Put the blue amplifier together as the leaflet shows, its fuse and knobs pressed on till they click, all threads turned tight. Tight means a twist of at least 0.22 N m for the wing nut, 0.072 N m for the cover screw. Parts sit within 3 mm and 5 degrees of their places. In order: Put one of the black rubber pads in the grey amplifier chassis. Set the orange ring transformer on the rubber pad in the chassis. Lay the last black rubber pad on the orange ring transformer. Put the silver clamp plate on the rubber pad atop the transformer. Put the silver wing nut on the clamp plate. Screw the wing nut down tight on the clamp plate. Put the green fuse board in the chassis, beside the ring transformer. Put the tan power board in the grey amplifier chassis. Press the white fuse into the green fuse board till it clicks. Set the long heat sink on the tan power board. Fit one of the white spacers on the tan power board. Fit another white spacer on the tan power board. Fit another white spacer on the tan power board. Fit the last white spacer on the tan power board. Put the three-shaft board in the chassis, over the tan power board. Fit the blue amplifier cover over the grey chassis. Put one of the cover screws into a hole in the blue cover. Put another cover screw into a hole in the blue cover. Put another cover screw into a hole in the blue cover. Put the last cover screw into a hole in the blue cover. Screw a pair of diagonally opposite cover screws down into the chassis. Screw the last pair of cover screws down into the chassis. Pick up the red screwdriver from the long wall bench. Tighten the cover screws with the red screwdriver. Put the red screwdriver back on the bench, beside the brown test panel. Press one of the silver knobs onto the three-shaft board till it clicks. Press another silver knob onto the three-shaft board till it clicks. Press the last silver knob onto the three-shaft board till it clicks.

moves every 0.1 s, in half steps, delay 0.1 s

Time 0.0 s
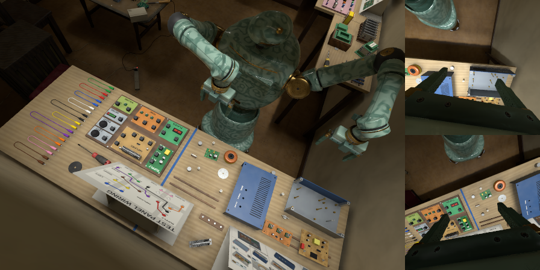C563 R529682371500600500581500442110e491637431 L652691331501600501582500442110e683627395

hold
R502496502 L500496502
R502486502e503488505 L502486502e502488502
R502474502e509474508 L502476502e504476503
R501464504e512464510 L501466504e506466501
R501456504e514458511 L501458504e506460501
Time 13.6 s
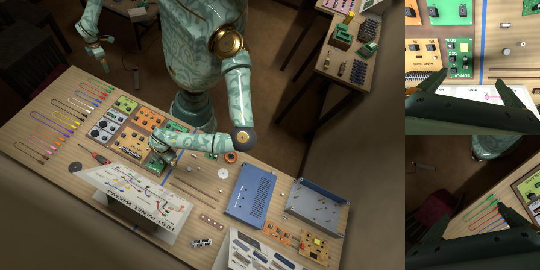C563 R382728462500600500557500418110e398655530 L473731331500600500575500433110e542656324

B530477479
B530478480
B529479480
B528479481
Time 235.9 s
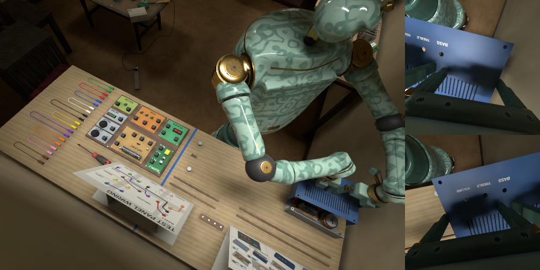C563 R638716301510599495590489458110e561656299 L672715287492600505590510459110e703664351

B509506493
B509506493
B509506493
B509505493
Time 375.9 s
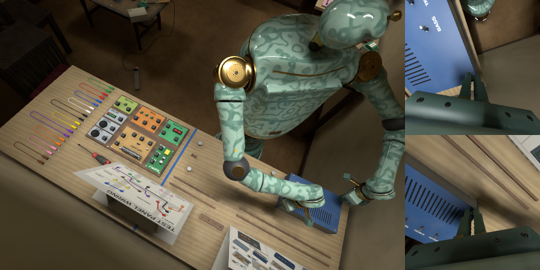C563 R614738283500600500402500481008e546674305 L684738293500600500595500532008e715668356

R498498502500610500500 L500498500500610500500
R498498502502610500500 L500498500500610500500
R500498502502610500500 L500498500498610500500
R500498502502610500500 L502498500498610500500
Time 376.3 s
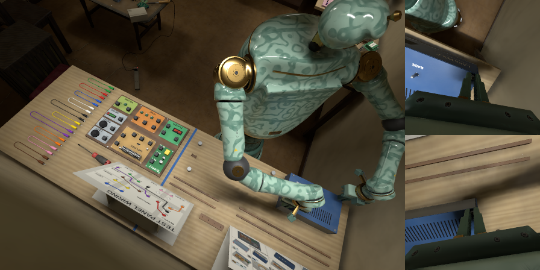C563 R614738283500600500419500558008e546675305 L684738293500600501588501452008e715668356

R500498502500610500500 L502498500498610500500
R500498502500610500500 L502498500500610500500
R500498502502610500500 L502498500500610500500
R500498502502610500500 L502498500498610500500
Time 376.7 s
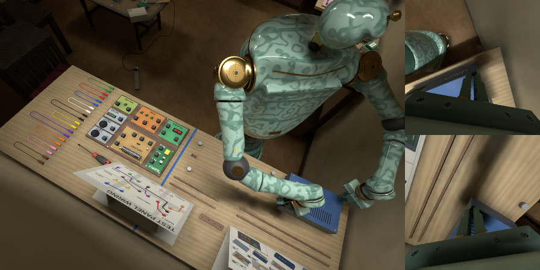C563 R614738283500600499487501599008e546675305 L684738293500600501525501403008e715668356

R500498502502610500500e501510506 L502498500498610500500
R500498500502610500500 L502498500498610500500
R500498500502610500500 L502498500498610500500
R500498500500610500500 L502498500498610500500
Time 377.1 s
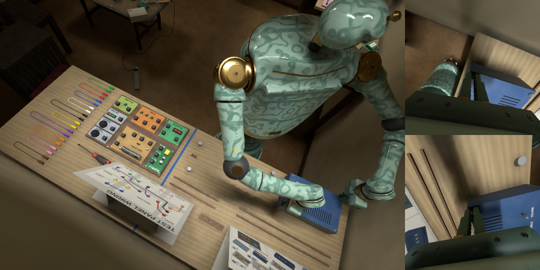C563 R614738283499600500564500577008e547677306 L684738293500600501447501415008e715668356

R500498500500610500500 L502498500498610500500
R500498500500610500500 L500498498498610500500
R498498500500610498500 L500498498498610500500
R498498500500604498500 L500498498498602500500
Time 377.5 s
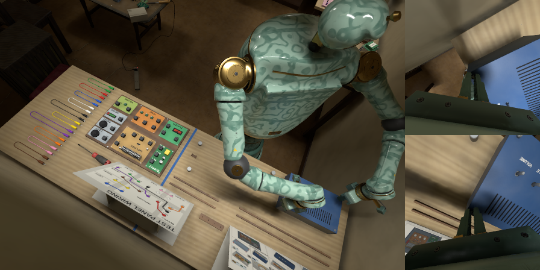C563 R614738283499600500600501506008e547678307 L684738293500600501402500481008e715668356

R500498500500566500500 L500498500498564500500
L500498500498524500500
hold
R498498500500500500500 L500498498500500500500
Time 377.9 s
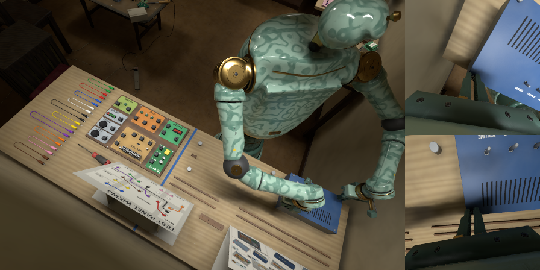C563 R614738283500600500594500467008e547678307 L684738293500600500402500521008e715669357

hold
hold
R498498500500488500510 L500498500500488500510
R500498500500472500508 L500498500500472500508
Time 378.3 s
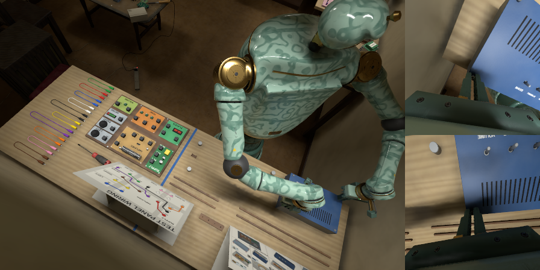C563 R614738283500600500595500468009e547678307 L684738293500600501402500520010e715668356

R500498502500440500500 L500500500500438500500
R500500502498408500500 L500500500500408500500
R500500502498392500500 L500500502500394500500
R500498500500390500500 L500498502500390498500
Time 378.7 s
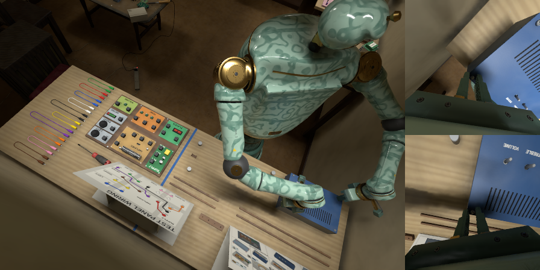C563 R614738283500600500600500509016e547678307 L684738292500600501402500478016e715668356

R500498500500390500500 L500498502500390498500
R500500502500390500500 L498500500500390500500
R500500502498390500500 L500500500500390500500
R500498500498390500500 L500500500500390500500
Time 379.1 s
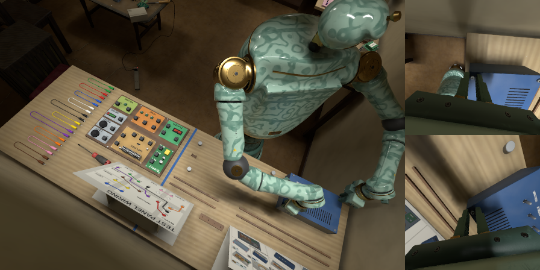C563 R614738283500600500553500585016e546677306 L684738293500600500458500409016e715668356

R500498500500390500500 L500498502500390500500
R500498500500390500500 L500498502502390500500
R500500502500390500500 L500498500502390500500
R500500502498390500500 L498500500500390500500
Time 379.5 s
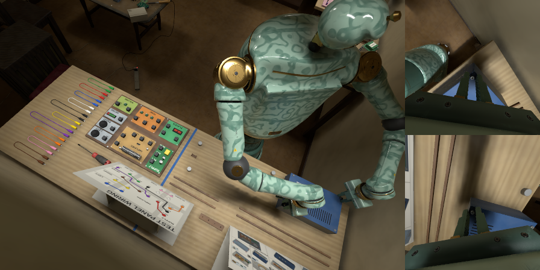C563 R614738283500600500474500597016e546676305 L684738293500600501538501408016e715668356

R500500500498390500500 L498500500500390500500
R500498500498390500500 L500498502500390500500
R500498500500390500500 L500498502500390500500
R500498500500390500500 L500498500500390500500
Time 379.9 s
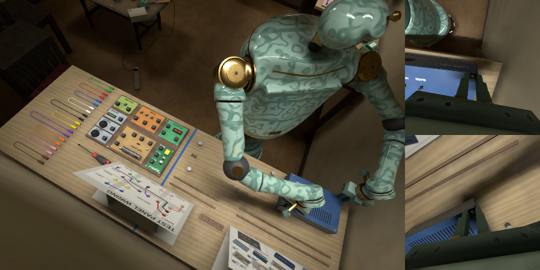C563 R614738283500600500412500547016e546675305 L684738293500600500594500465016e715668356

R500498500498390500500 L500500500500390500500
R500500502498390500500 L500500500502390500500
R498500502500390500500 L500498502502390500500
R500500500500390500500 L500498500500390500500e497506504
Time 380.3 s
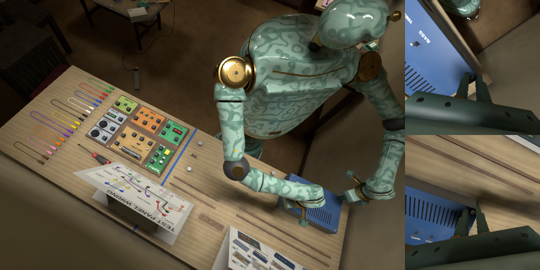C563 R614738283500600500406500467016e546674305 L684738293500600501589499545016e715668356

R500498500498390500500 L500500500500390500500
R500498502498398500500 L498500502500398500500
R498500502500436500500 L500498502500436500500
R500500500 L500498502500476500500
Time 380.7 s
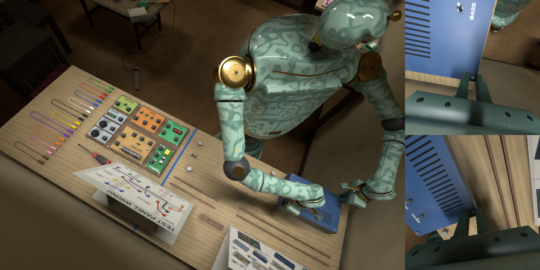C563 R614738283500600499454499411016e546674304 L684738293500600501534499594016e715668356

hold
R500498500500500500500 L500500500
hold
hold
R500500502500512500484 L500498502500512500484
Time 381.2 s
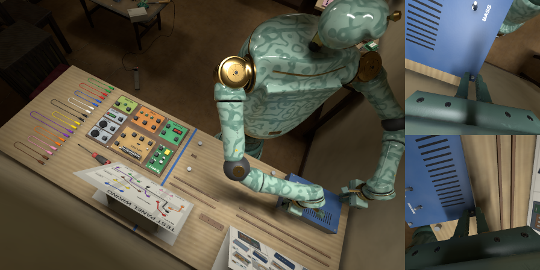C563 R614738283500600500458500409016e546674304 L684738293500600501530499595016e715668356

R500500502500528500500 L500498502500528500500
R500498500500560500500 L500498500498560500500
R500498500500592500500 L500498500498592500500
R500498500500608500500 L500498500500608500500
